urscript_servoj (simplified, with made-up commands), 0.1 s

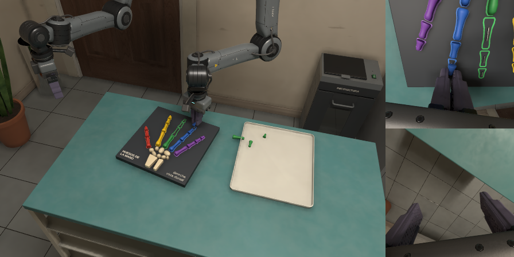R joints 29 3 0 79 9 -108 22, 583 -277 187, 0 1 -100, 52 85 0, 94. L joints -3 12 -34 103 66 -100 143, 350 180 53, -1 0 -100, -11 -99 0, 8. Torso joints 574. Base. Camera 1099 608 892, -60 -36 -72, -51 86 0
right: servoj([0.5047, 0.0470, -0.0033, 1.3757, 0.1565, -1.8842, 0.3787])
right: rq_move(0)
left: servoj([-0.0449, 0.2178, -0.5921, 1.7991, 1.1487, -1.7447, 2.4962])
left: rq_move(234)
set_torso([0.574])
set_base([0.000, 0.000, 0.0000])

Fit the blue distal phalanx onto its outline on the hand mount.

left: servoj([-0.0507, 0.2037, -0.5805, 1.7882, 1.1489, -1.7307, 2.4812])
left: rq_move(255)
